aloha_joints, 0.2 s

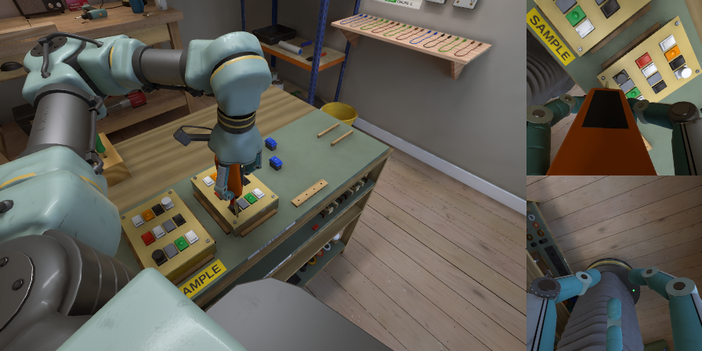R joints 99 62 -99 112 -120 106 -12, 444 -334 147, 0 0 -100, -89 -46 0, 38, tips 0 -27 146, 23 14 146, -23 13 147. L joints 101 63 -87 135 -126 128 97, 345 303 202, 1 13 -99, 34 93 13, 32, tips 0 20 142, 26 -25 145, -11 12 136. Torso joints 321. Base. Head 36 46. Camera 91 47 582, 56 41 -72, 58 -81 0
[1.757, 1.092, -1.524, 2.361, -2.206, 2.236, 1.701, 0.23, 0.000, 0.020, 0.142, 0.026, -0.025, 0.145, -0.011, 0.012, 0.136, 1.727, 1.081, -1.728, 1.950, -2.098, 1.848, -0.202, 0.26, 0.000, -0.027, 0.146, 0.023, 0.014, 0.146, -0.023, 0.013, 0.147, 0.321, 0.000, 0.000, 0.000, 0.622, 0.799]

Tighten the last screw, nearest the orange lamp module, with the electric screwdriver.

[1.773, 1.097, -1.523, 2.350, -2.197, 2.246, 1.675, 0.12, 0.000, 0.008, 0.136, -0.007, 0.004, 0.125, 0.007, 0.005, 0.128, 1.727, 1.081, -1.728, 1.949, -2.098, 1.847, -0.202, 0.26, 0.000, -0.027, 0.146, 0.024, 0.014, 0.146, -0.023, 0.013, 0.146, 0.321, 0.000, 0.000, 0.000, 0.621, 0.799]
